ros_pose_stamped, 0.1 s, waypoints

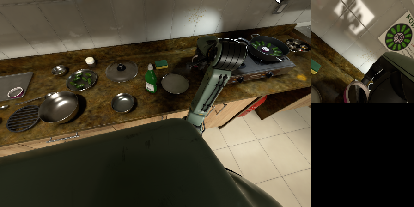R 373 494 1143, 24 32 -91, 20 91 37, 38, tips 19 16 149, 19 94 150, 8 53 80, -13 50 71. Base. Head 76 58. Camera 46 67 1526, 13 51 -85, 97 -24 0
pose: {position: {x: 0.3730, y: 0.4941, z: 1.1425}, orientation: {x: 0.120, y: 0.971, z: 0.180, w: 0.103}}
gripper: {position: 0.0384}
thumb: {thumb_x: 0.0193, thumb_y: 0.0159, thumb_z: 0.1486}
index: {index_x: 0.0191, index_y: 0.0942, index_z: 0.1496}
middle: {middle_x: 0.0084, middle_y: 0.0528, middle_z: 0.0799}
ring: {ring_x: -0.0134, ring_y: 0.0500, ring_z: 0.0708}
base: {forward: 0.0000, left: 0.0000, turn_left: 0.000}
head: {pan: 1.328, tilt: 1.012}

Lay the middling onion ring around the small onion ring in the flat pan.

pose: {position: {x: 0.3734, y: 0.4939, z: 1.1425}, orientation: {x: 0.120, y: 0.971, z: 0.180, w: 0.103}}
gripper: {position: 0.0237}
thumb: {thumb_x: 0.0200, thumb_y: 0.0194, thumb_z: 0.1489}
index: {index_x: 0.0196, index_y: 0.0893, index_z: 0.1492}
middle: {middle_x: 0.0083, middle_y: 0.0528, middle_z: 0.0798}
ring: {ring_x: -0.0134, ring_y: 0.0501, ring_z: 0.0711}
base: {forward: 0.0580, left: 0.0000, turn_left: 0.004}
head: {pan: 1.323, tilt: 1.002}
